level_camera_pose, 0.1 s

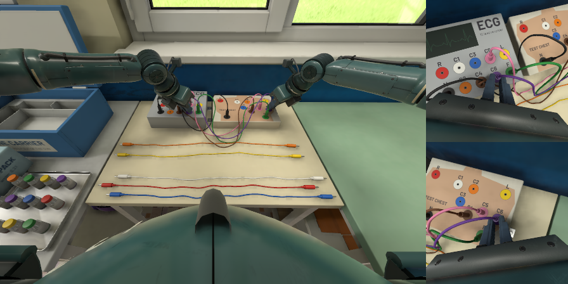R 232 367 511, -23 88 41, 87 0 49, 11. L -95 347 469, 25 88 41, 86 -1 -51, 11. Base. Head 0 49. Camera 430, 0 75 66, 100 0 0
R558592378477588541587500549011 L476587367525588541586499449011 B500500500 E500500

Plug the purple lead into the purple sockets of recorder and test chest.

R558591378477588541587500549021 L476587367524588540586500449026
